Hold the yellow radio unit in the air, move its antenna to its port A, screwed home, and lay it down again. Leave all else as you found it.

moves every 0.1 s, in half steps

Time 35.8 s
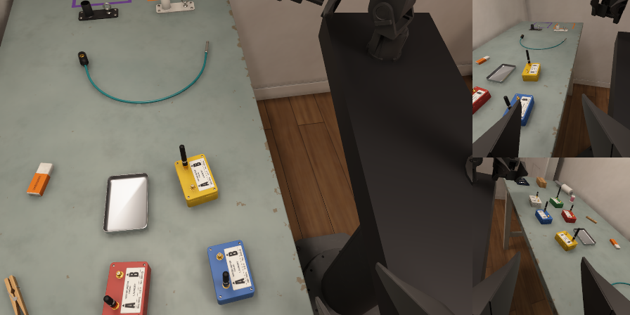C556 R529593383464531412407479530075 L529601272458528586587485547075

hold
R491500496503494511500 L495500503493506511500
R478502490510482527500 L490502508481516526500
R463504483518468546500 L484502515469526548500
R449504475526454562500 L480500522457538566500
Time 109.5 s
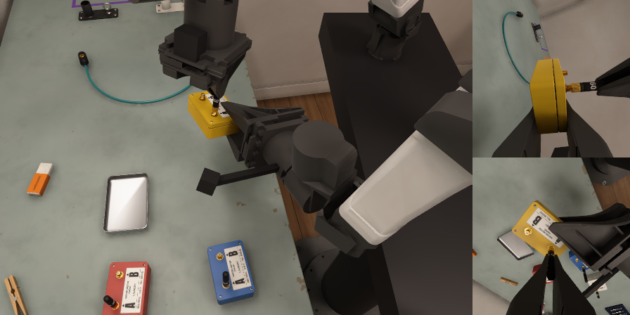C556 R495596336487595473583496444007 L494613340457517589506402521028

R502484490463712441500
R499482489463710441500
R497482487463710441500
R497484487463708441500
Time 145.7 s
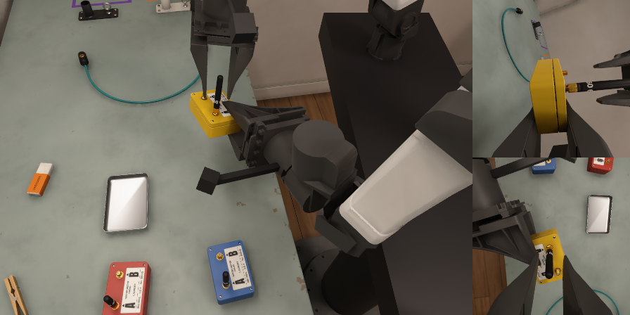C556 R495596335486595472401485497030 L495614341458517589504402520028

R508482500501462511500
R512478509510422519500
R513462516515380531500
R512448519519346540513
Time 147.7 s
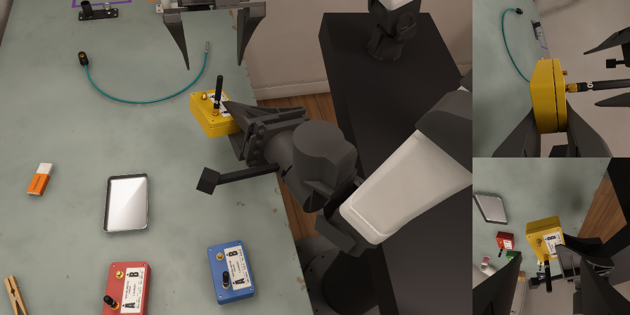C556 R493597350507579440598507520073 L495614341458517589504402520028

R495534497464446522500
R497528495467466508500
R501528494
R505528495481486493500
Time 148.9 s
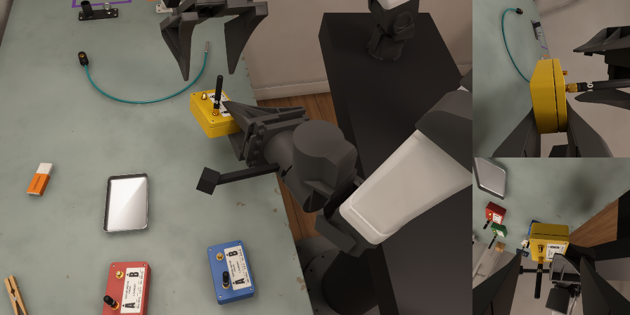C556 R492602349515568428588523541073 L495614341458517589504402520028

R502574451
R501568455497500497500
R497554464
R495540472498502500500
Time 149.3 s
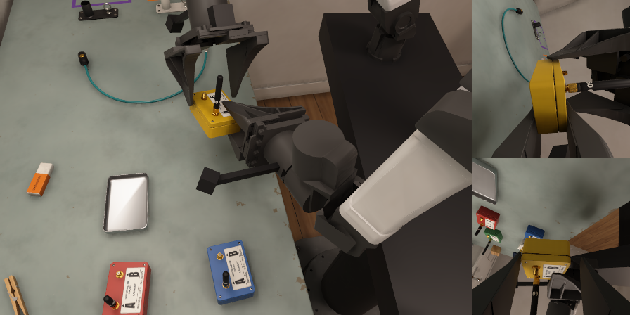C556 R493610344517568428588522541073 L495614341458517589504402520028

R495530480
hold
hold
hold
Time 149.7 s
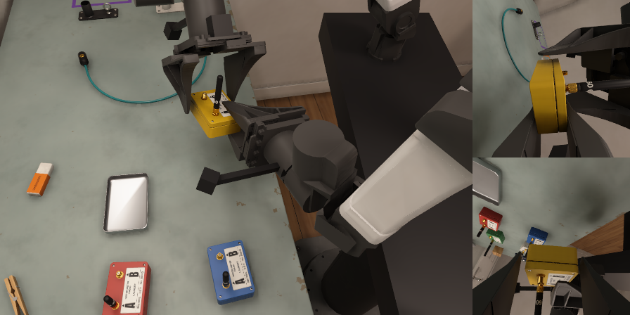C556 R491611342515568428588524541073 L495614341458517589504402520028

R505518495501500494465
hold
R507520496501500494500
hold
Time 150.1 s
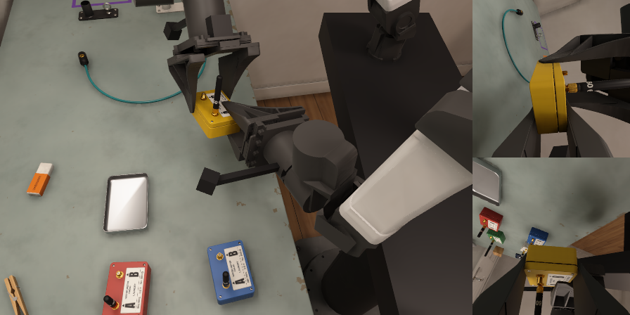C556 R491611342515568428588524540054 L495614340458517589504402520028

R505516495499500496500 L495466503508500510536
R499498496498500501500 L497482503505500505500
R493480494494498507500 L501500502500502500500
R491474494 L502508500499502498500
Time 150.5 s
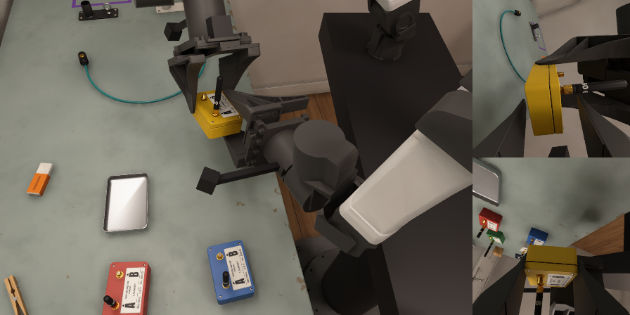C556 R491611342515568428588524540054 L495613341458516589505402520064

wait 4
L514492479500502502500
L526478453503502505500
L542472424502502507500
R491480487495500505500 L554460400
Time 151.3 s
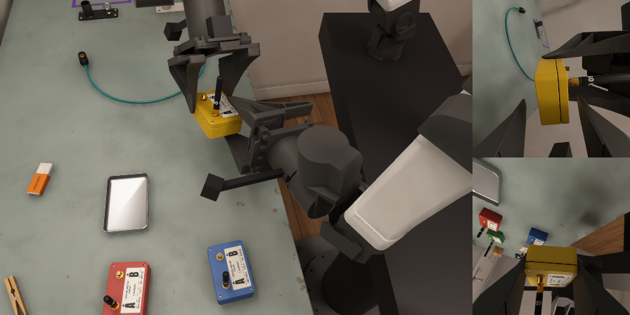C556 R491611342515568428588524540054 L497615337458519589503402522064

R480496472504504501500 L554448392504502507500
R468518453514510493500 L556446392504504507500
R461538435525516483500 L553446404503504505500
R457566423533520473500 L549452419
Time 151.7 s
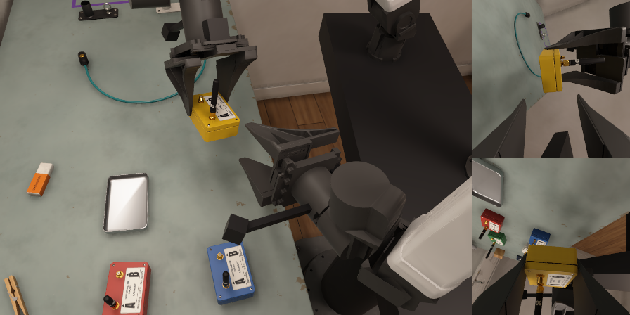C556 R490611340514569429589523540054 L503612324457519588503403522064

R457598423535522474500 L540462440
R460622436532524477500 L531478458
R476630463525520482500 L523496475
R489626485520516486500
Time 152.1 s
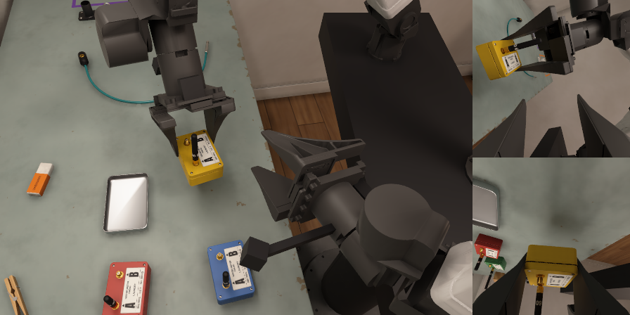C556 R486625329519576438593507536054 L507605315457515589506402519064

R491602496 L513510491
R492574500
R494556500
R496548499
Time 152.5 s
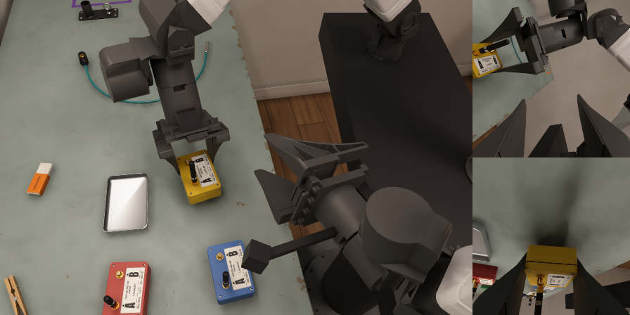C556 R485635328519579441594502533054 L508605314458516589505402520064

R496544499
R498544500
R500544500500502498500
R502542500
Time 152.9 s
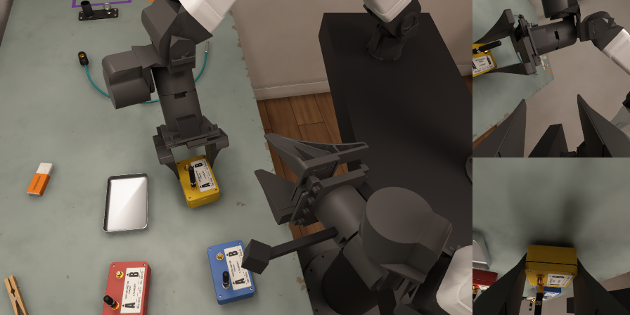C556 R484639328518579441595503532054 L508605314458516589505402520064

R502536500
hold
hold
R500500500500500500500
hold
hold
hold
R500500500
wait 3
R500500500500500500521
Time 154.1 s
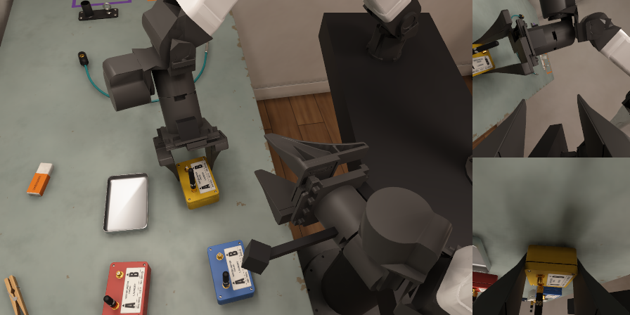C556 R484640328518579441595503532054 L508605314458516589505402520064

hold
hold
hold
R500494502
R494466509498498501500
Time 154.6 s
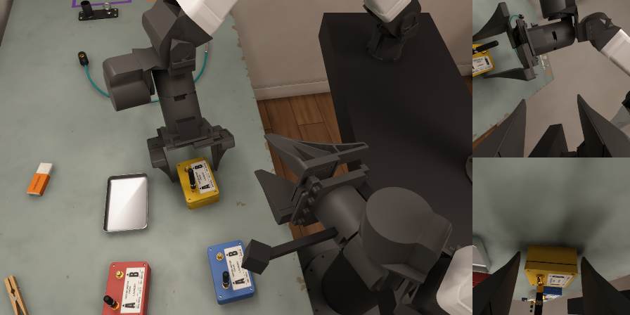C556 R484640328517579441595503532075 L508605314458516589505402520064

R487434517495498505500
R485398527
R479364534
R477336535492498508500
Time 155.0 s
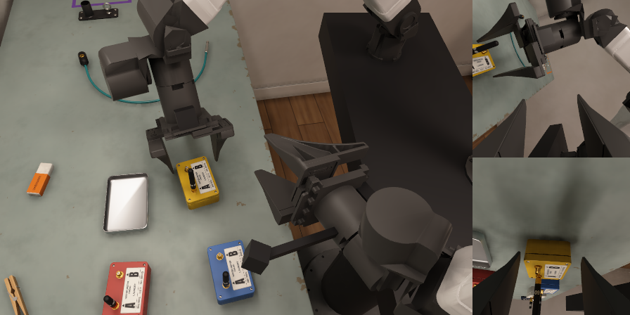C556 R483634332518579442595502532075 L508605314458516589505402520064

R482326531
R496340526
R511368521
R520400517
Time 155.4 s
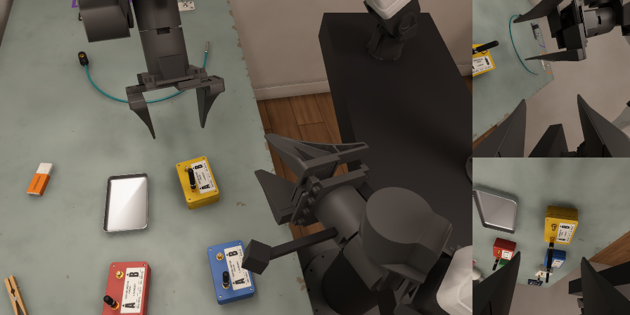C556 R479615335514578439595508532075 L508605314458516589505402520064

R523428514
R518446511
hold
hold
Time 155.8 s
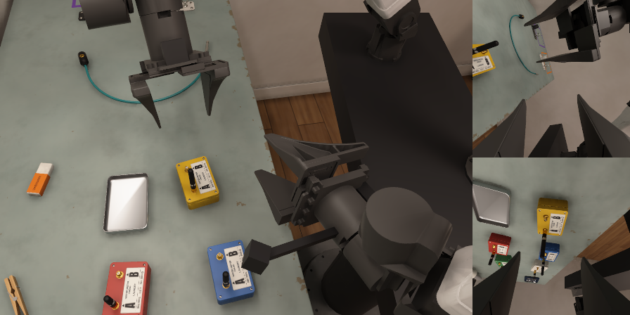C556 R482611336518579441594503533075 L508605314458516589505402520064

hold
hold
hold
hold
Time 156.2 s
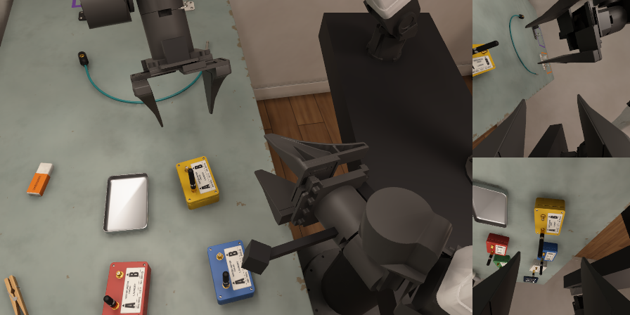C556 R483611337519579441594502533075 L508605314458516589505402520064

hold
hold
hold
hold
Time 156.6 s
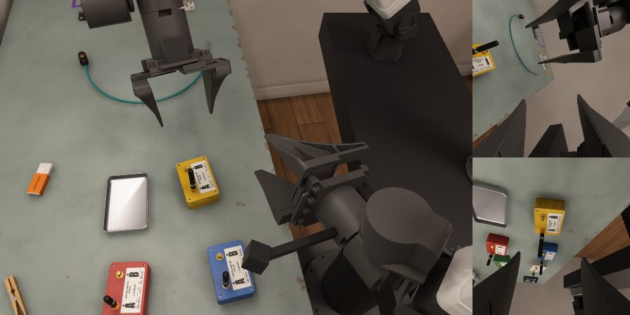C556 R483611337519579441594502533075 L508605314458516589505402520064

hold
hold
hold
hold
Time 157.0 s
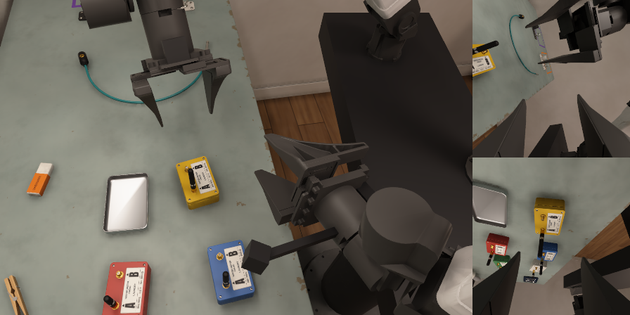C556 R483611337519579441594502533075 L508605314458516589505402520064

done
